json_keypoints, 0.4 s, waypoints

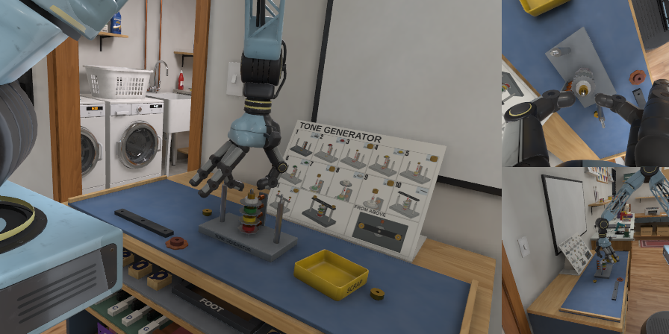R 617 -28 137, 0 0 -100, -80 60 -1, 31, tips 0 -29 158, 30 119 162, 0 26 160, -30 124 157. Camera -99 -438 411, 84 48 -26, 52 -85 9
{"arm": {"points": [617.0, -27.2, 257.4, 638.0, -43.0, 137.5, 596.7, -12.4, 137.3], "thumb": [0.0, -28.5, 157.7], "index": [30.3, 118.7, 162.3], "middle": [0.0, 26.2, 160.2], "ring": [-30.3, 124.2, 157.4]}}

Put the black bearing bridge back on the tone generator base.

{"arm": {"points": [592.1, 24.8, 288.8, 615.2, 11.6, 169.1, 570.9, 37.2, 168.6], "thumb": [0.0, -28.1, 157.8], "index": [30.3, 124.8, 156.7], "middle": [0.0, 26.0, 160.3], "ring": [-30.3, 124.1, 157.5]}}
